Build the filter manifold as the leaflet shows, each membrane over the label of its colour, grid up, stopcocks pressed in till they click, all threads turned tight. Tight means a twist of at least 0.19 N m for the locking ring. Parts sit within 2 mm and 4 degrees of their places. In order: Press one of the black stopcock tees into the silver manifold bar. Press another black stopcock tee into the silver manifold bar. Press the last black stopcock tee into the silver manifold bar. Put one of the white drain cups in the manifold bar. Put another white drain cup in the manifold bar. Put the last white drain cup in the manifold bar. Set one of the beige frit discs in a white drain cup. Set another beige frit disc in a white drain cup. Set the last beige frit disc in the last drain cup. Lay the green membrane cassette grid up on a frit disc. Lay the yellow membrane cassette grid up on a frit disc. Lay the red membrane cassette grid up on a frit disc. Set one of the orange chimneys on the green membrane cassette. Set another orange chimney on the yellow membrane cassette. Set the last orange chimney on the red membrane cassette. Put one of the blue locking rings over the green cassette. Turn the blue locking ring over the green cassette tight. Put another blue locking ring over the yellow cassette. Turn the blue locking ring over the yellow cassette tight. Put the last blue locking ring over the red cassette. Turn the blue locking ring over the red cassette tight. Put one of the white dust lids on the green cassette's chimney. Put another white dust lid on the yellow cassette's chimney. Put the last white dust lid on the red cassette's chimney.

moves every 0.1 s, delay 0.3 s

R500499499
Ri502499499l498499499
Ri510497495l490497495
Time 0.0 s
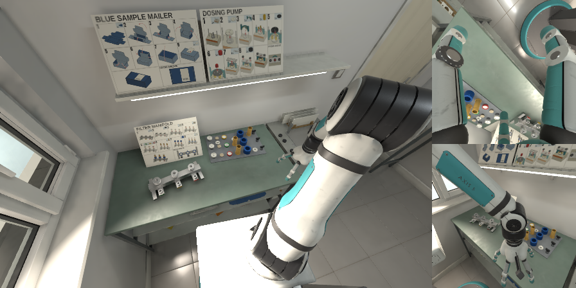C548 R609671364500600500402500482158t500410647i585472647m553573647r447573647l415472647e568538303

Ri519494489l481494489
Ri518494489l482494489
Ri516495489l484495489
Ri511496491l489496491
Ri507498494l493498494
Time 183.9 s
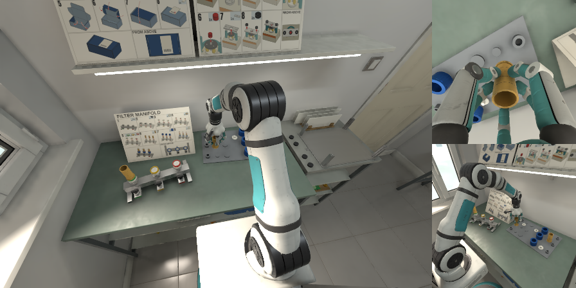C548 R500669406501600501470499595031t500478647i522493646m515520647r486520647l478494646e527549324

R455484471500489500500
R454485471499489500500
R454486471499488501500
R454486470500488501500
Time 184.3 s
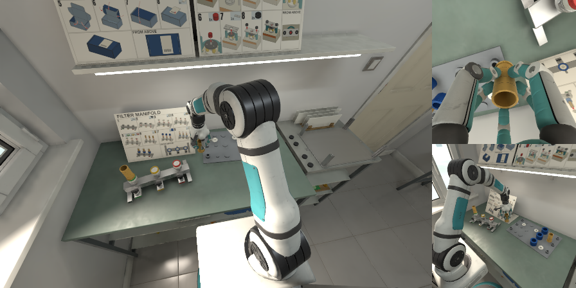C548 R479663393501600501454500589031t500478647i522493646m514520646r485520647l478493646e521545316

R454486470500489501500
R454487470500489500500
R454488471499488500500
R454488471499488501500
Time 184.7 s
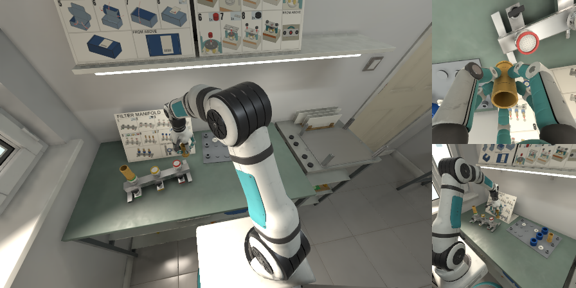C548 R459657381501600501439500579031t500478647i522493646m514520646r485519647l478493646e514545310

R456489472500489501500
R461490474500490500500
R470492480500492500500i494502497m495493497r507493496
R480495487500495501500
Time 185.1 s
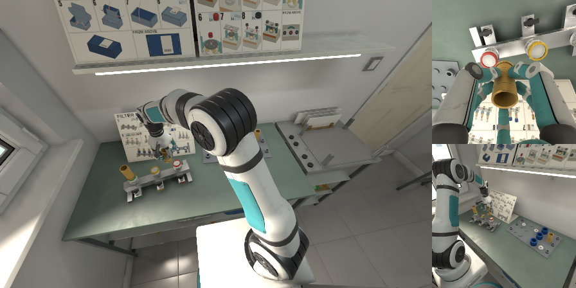C548 R439652368501600500426500567031t500478647i522493646m514520646r485519647l478493646e507546306

R491497493
hold
hold
hold
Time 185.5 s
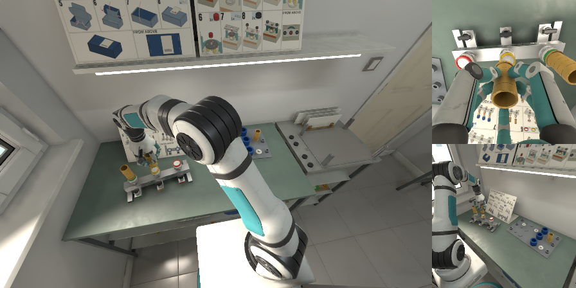C548 R427650361501600501420500560031t500478647i522493646m514520647r486520647l478493646e503548305

hold
hold
hold
R502498499
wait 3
R501508500
